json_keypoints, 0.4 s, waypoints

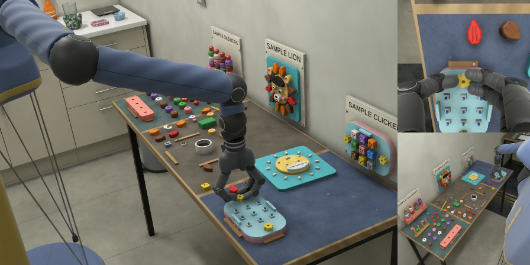R 320 -955 833, 0 0 -100, 92 -39 -1, 12, tips 0 -20 159, 15 11 159, -15 18 160. Base. Camera -620 -1880 1735, 59 67 -45, 71 -70 -11
{"arm": {"points": [320.1, -955.2, 953.4, 304.8, -948.6, 833.5, 334.3, -961.2, 833.3], "thumb": [0.0, -20.2, 158.6], "index": [15.2, 10.8, 159.5], "middle": [-15.2, 17.9, 160.2]}, "base": [0.0, 0.0, 0.000]}

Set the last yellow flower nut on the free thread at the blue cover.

{"arm": {"points": [321.7, -957.1, 951.5, 317.7, -947.2, 831.5, 324.9, -965.9, 831.4], "thumb": [0.0, -12.1, 154.8], "index": [15.2, 7.1, 157.5], "middle": [-15.2, 6.9, 154.4]}, "base": [0.1, 0.0, 0.000]}
